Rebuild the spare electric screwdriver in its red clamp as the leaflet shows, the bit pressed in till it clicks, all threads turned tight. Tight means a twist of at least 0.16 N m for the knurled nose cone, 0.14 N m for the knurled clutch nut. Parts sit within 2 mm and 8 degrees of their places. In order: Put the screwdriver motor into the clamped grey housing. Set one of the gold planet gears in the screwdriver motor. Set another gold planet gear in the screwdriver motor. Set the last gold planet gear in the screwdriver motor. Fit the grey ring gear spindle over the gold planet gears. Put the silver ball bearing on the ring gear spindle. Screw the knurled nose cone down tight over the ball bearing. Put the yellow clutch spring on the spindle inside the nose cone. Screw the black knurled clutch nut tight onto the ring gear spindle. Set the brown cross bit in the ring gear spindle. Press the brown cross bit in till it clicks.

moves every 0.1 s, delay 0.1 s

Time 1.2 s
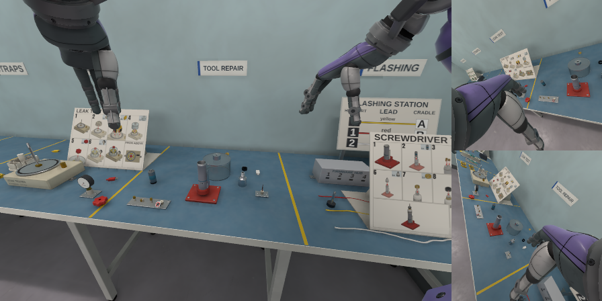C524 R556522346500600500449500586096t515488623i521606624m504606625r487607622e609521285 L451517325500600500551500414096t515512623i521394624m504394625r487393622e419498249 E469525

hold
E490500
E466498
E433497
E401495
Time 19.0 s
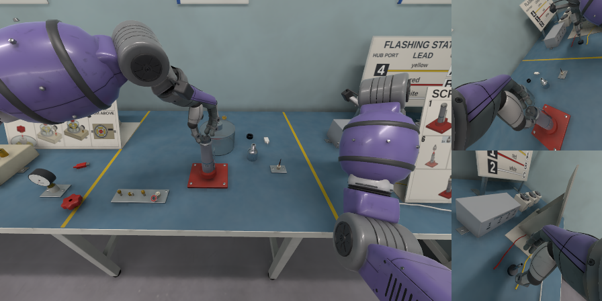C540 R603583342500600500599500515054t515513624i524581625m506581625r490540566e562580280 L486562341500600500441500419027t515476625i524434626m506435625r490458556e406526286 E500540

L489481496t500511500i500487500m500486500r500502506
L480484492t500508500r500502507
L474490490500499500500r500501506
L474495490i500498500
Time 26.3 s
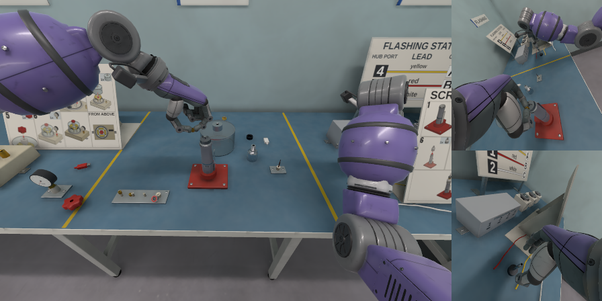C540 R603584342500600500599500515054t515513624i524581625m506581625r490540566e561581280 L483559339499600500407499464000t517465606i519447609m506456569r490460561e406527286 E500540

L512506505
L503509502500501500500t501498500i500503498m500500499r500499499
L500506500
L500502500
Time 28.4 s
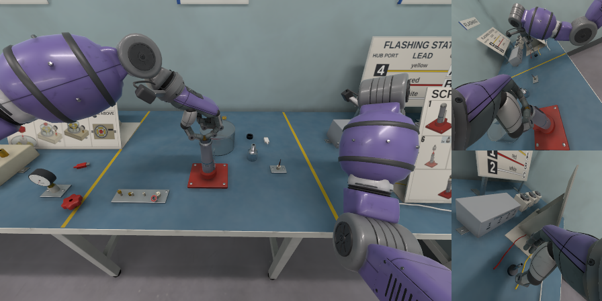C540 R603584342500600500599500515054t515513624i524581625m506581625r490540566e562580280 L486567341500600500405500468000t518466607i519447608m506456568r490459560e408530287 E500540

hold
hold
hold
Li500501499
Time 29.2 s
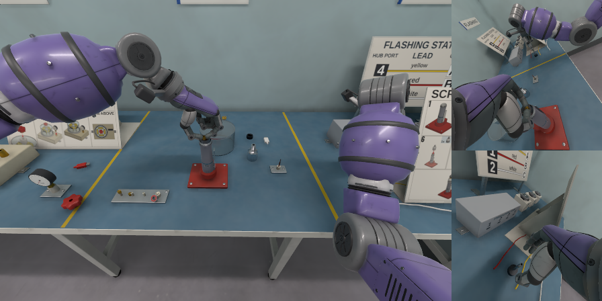C540 R603584342500600500599500515054t515513624i524581625m506581625r490540566e562580280 L486567341500600500405500468001t518467607i519446608m506456568r490459560e408530287 E500540

Lt500503500i500498500
L500499500t500506501i499493500m500500501r500500501
L500497500t499509500i498487499m500500502r500501503
L501492500t499508500i498488499m500501504r500501504
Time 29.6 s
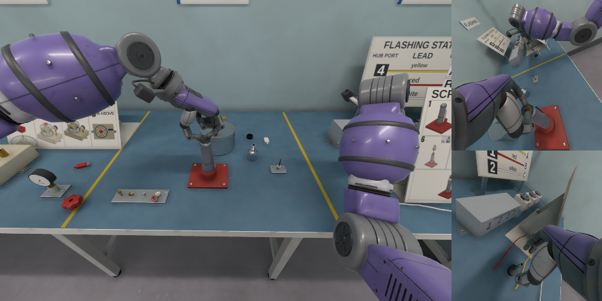C540 R603584342500600500599500515054t515513624i524581625m506581625r490540566e562580280 L486566341500600500405500468012t517474608i518438608m506456569r490459562e408530287 E500540

L500487500t500503499r500501504
L494482498t500499499m500500503
L485480496500499500500
L470489492500493500500r500500501
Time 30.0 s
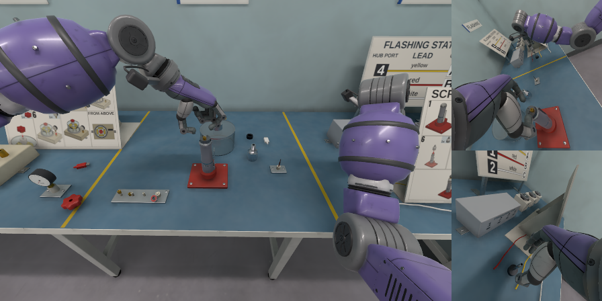C540 R603584342500600500599500515054t515513624i524581625m506581625r490540566e562580280 L483559340500600500405500467018t517476607i517431607m506457573r490460565e406527286 E500540

L458500488500486500500m500500501e465499472
L451509487500479500500e461501465
L451512487500475500500e463502461
L453516487499473500500e467505460
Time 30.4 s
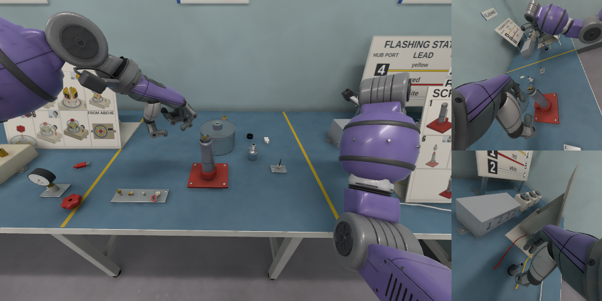C540 R603583342500600500599500515054t515513624i524581625m506581625r490540566e562580280 L464561335500600500419500442017t517476606i517431607m506457574r490460566e390527272 E500540

L453518487499473500500e471503459
L454522487499473500500
L456522488500473500500
L457526488500473500500
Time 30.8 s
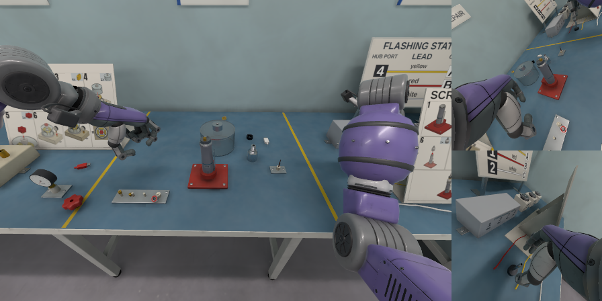C540 R603584342500600500599500515054t515513624i524581625m506581625r490540566e562580280 L443571330500600500449500414017t517476606i517431607m506457574r490460566e379531255 E500540

L459527489500474501500
L464529490500478501500
L473529493500486500500
L482528495500493500500
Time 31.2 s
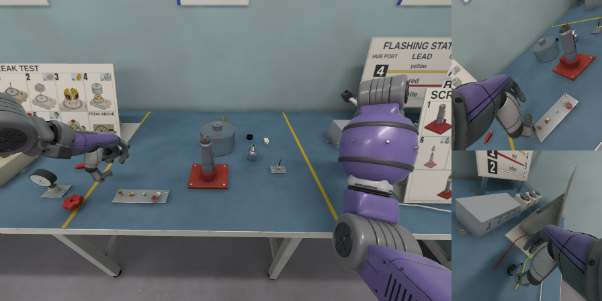C540 R603584342500600500599500515054t515513624i524581625m506581625r490540566e562580280 L429582326500600500476500403017t517476606i517431607m506457574r490460566e375533245 E500540

L489524497
L495518499
L499512500
L501506500
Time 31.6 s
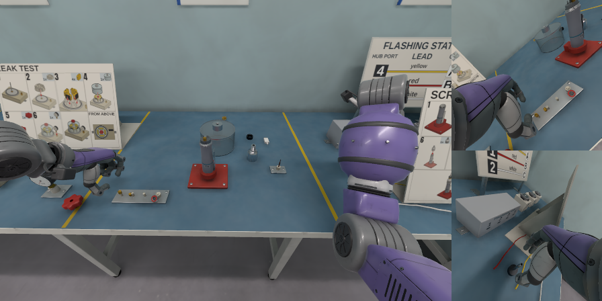C540 R603584342500600500599500515054t515513624i524581625m506581625r490540566e562580280 L425592325500600500480500402017t517476606i517431607m506457574r490460566e374535241 E500540

hold
hold
L500504500t500497500i500502500
L500509500499499500500t501495500i501505500
L500514500
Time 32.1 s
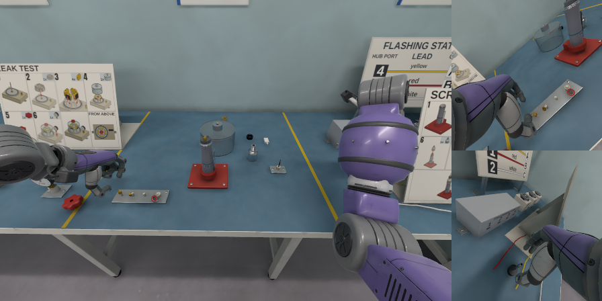C540 R603584342500600500599500515054t515513624i524581625m506581625r490540566e562580280 L425593325500600500480500402015t517474607i517432607m506457574r490460566e375536242 E500540

L500516501500500500500i500505501
L499516500t500498500i500505501
L499514500i501505500
L500509500t500498500i501506500
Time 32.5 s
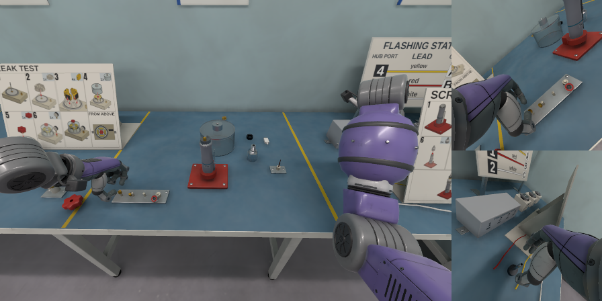C540 R603584342500600500599500515054t515513624i524581625m506581625r490540566e562580280 L425599325500600500480500402009t518471607i518437608m506457574r490460566e375537242 E500540

L500505500t500497500i501506500
L500502500t500496500i500505500
L500501500t500496500i501506500
Lt500496499i501505499
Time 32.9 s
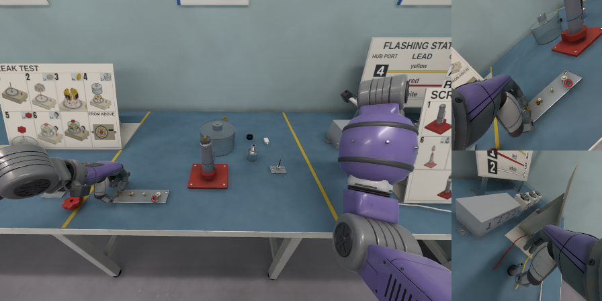C540 R603584342500600500599500515054t515513624i524581625m506581625r490540566e562580280 L425602325500600500480500402001t518467607i519445609m506457574r490460566e375538243 E500540

Lt500501499i500501499
Lt500499499i500502498m500500498r500500498
Lm500500497r500500497
L500499500t500497499m500500497r500500497
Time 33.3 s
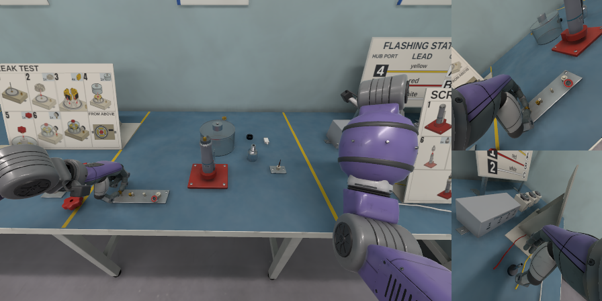C540 R603584342500600500599500515054t515513624i524581625m506581625r490540566e562580280 L425602325500600500480500402000t517466606i519447608m506457573r490460565e375538243 E500540

L500494500i500503499m500500497r500500497
L501487500r500499498
L504479501m500500498
L508472503r500499499
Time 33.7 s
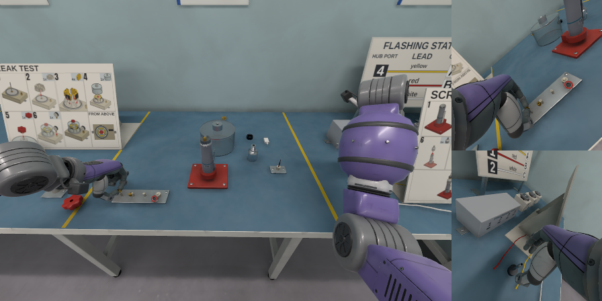C540 R603584342500600500599500515054t515513624i524581625m506581625r490540566e562580280 L425598325500600500480500402000t517466606i519447608m506457570r490459561e375536243 E500540

L518467506500502500500
L527465509500504500500e505492520
L533465511500506500500e509490527
L537466513500507500500e512491531
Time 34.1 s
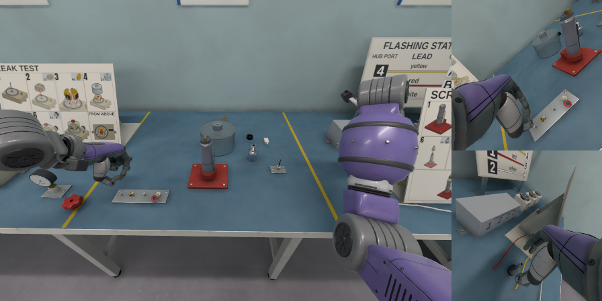C540 R603584342500600500599500515054t515513624i524581625m506581625r490540566e562580280 L433585327500600500478500403000t517465606i519447608m506457569r490459561e376534247 E500540

L540470514500507500500e515491534
L541473514500507500500
L542474514500508500500
L545474514500508500500
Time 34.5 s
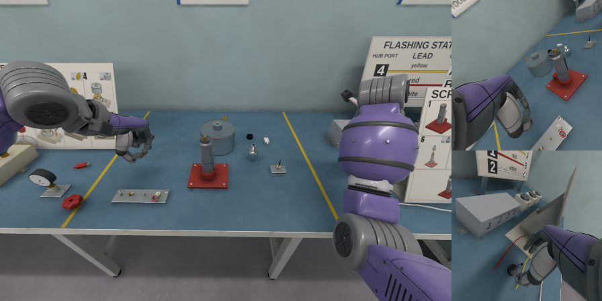C540 R603584342500600500599500515054t515513624i524581625m506581625r490540566e562580280 L449572333500600500468500405000t517465606i519447608m506457569r490459561e383530262 E500540

L545477514500508500500
L544479515500507500500e528488531
L541484514500507500500e528489527
L537488512500507499500e527493523
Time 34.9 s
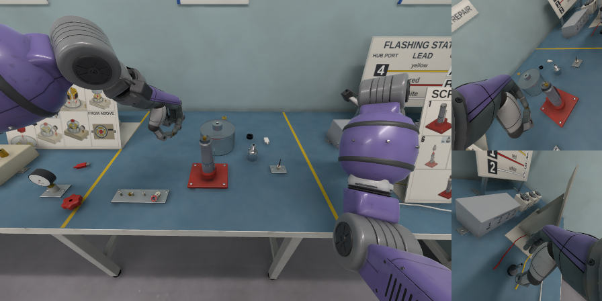C540 R603583342500600500599500515054t515513624i524581625m506581625r490540566e562580280 L471560339499600499455499411000t517465606i519447608m506457569r490459561e399523280 E500540

L531495510501506499500e523496518
L523503507501504500500
L513507504
L505509502
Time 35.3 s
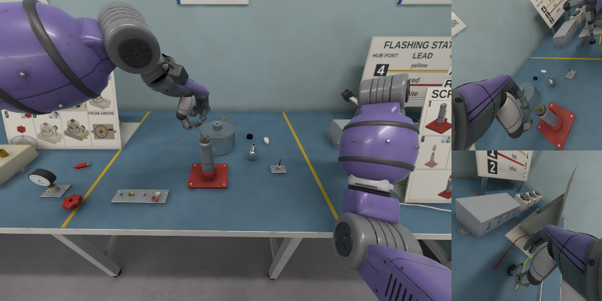C540 R603584342500600500599500515054t515513624i524581625m506581625r490540566e562580280 L483559343500600500449500414000t517465606i519447608m506457569r490459561e406523285 E500540

hold
L500502500
hold
hold
hold
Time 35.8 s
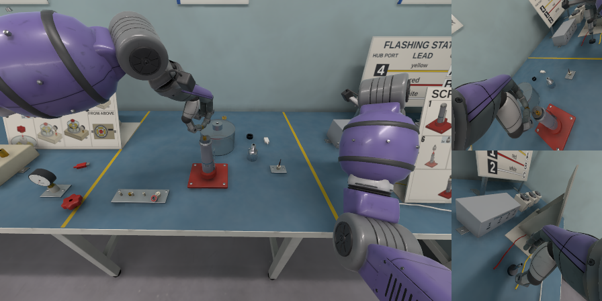C540 R603584342500600500599500515054t515513624i524581625m506581625r490540566e562580280 L484561343500600500449500414000t517465606i519447608m506457569r490459561e406524286 E500540

L500503500
L500505500
L500506500
L500505500
L500506500
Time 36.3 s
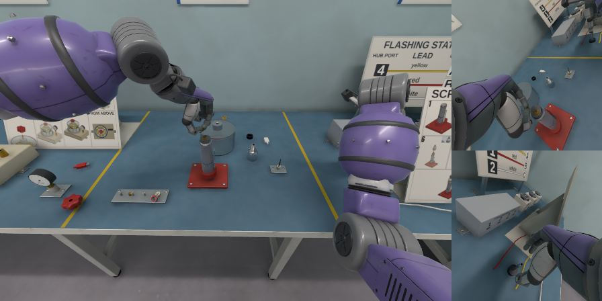C540 R603584342500600500599500515054t515513624i524581625m506581625r490540566e562580280 L484563343500600500449500414000t517465606i519447608m506457569r490459561e406526286 E500540

L500506500
L500506500
L500506500
L500505500
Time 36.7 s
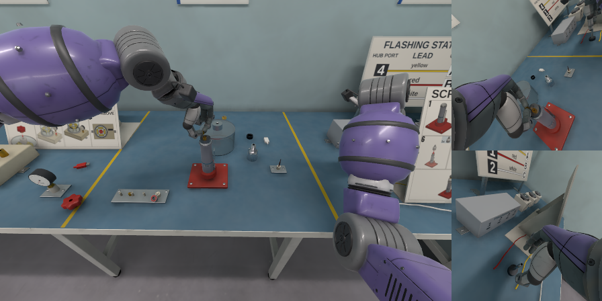C540 R603584342500600500599500515054t515513624i524581625m506581625r490540566e562580280 L484566343500600500449500414000t517465606i519447608m506457569r490459561e406527286 E500540

L500504500
hold
hold
hold
